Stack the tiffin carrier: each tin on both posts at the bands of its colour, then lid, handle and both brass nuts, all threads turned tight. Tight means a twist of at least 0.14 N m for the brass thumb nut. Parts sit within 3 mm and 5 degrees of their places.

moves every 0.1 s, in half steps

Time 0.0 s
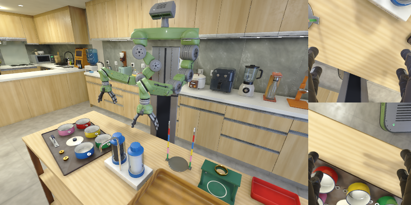C522 R399618547500600500598500481126t518426647i518574647m482574647r482426647e474571557 L488618442500600500402500519126t518574647i518426647m482426647r482574647e537571500

R502498501 L502498501t500499500i500501500m500501500r500499500
R486496485500498500500t500505500i500495500m500495500r500505500 L497482505500498500500t500495500i500505500m500505500r500495500
R461494462500496500500 L489456512500492500500
R441488434500492500500 L478426517500484500500t500495500i500505500m500505500r500495500
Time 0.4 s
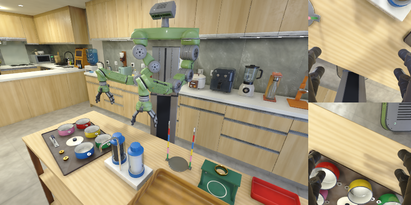C522 R393618541501600500599500483122t518431647i518569647m482569647r482431647e469571556 L487612444500600500401500515122t518569647i518431647m482431647r482569647e536569500

R433478408499490502500t500503500i500496500m500496500r500504500 L468404514500478500500t500497500i500504500m500504500r500496500
R439468388499488502500t500503500 L460394498500474500500t500497500
R454460379499486502500t500500501i500498500m500498500r500502500 L457398474500472500500t500497501i500506501m500506501r500494501
R469454375499484502500t500507502i500488502m500488502r500512502 L457414450500472500500t500489502i500519503m500519503r500481503
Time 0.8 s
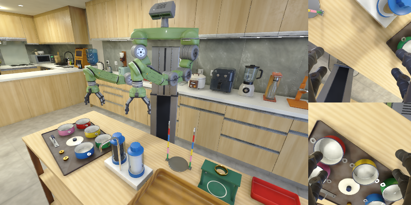C522 R381611517500600501600500492117t518433647i518565647m482565647r482435647e451568548 L477591441500600500400500496113t518565647i518436647m482436647r482564647e529556496

R480448373497482500500t500501500i500500499m500500499r500500499 L459438429502474501500t500499500i500502500m500502500r500498500
R490444373497482500500t500505500i500492501m500492501r500508501 L467460430502480501500t500494501i500510501m500510501r500490501
R496442374497484500500t500498499i500505499m500505499r500495499 L476476441499488502500t500506499i500490498m500490498r500510498
R502440376497484500500t500498499i500504499m500504499r500496499 L488488465497494500500t500504499
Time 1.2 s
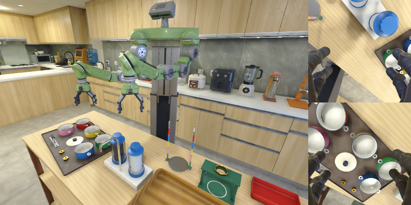C522 R378600490501600501600499505109t518436648i518561648m482561648r482439648e440560535 L470583427501600501401501483105t518562648i518441648m482441648r482559648e520543483

R507438380498484503500 L498496489
R508438381498486503500
R509438384497486500500 L505498503499500502500
R506444399497490500500
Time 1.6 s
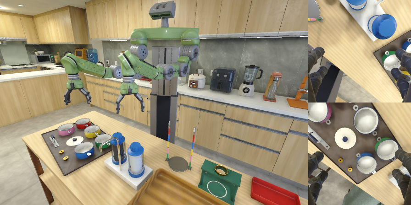C522 R379588464500600501599500515114t518435647i518565647m482565647r482435647e432549519 L470583426500600500402500482114t518565647i518435647m482435647r482565647e519542482

R503458424497494500500 L503500502
R502474455497496500500
R503488485
hold
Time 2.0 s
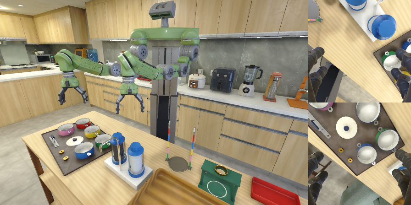C522 R379584456500600500598500518114t518435647i518565647m482565647r482435647e430543511 L470583426500600500402500482114t518565647i518435647m482435647r482565647e519542482

hold
hold
hold
hold
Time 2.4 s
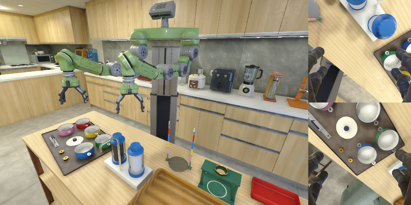C522 R379583456500600500598500518114t518435647i518565647m482565647r482435647e430543511 L470583426500600500402500482114t518565647i518435647m482435647r482565647e519542482

R503498502 L506498502
R505496503
hold
hold
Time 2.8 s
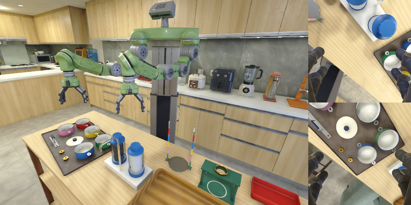C522 R380583456500600500598500518114t518435647i518565647m482565647r482435647e430543511 L470583426500600500402500482114t518565647i518435647m482435647r482565647e520542482

hold
hold
hold
R503496502e496500495 Le498502496
Re497504493 Le497506493
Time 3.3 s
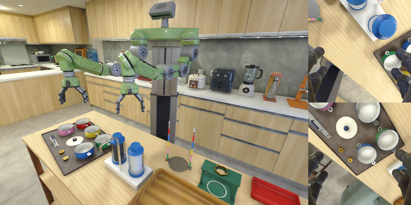C522 R380583456500600500598500518114t518435647i518565647m482565647r482435647e430543511 L470583426500600500402500482114t518565647i518435647m482435647r482565647e520542482

Re496506492 L505496503e497506493
Re497504493 Le497502493
hold
hold
Re496500495 L503498502e498498496
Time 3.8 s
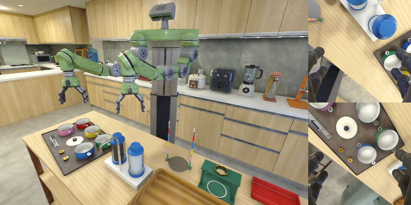C522 R380583456500600500598500518114t518435647i518565647m482565647r482435647e430544511 L470583426500600500402500482114t518565647i518435647m482435647r482565647e519543482

hold
hold
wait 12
B500498499
B498491494
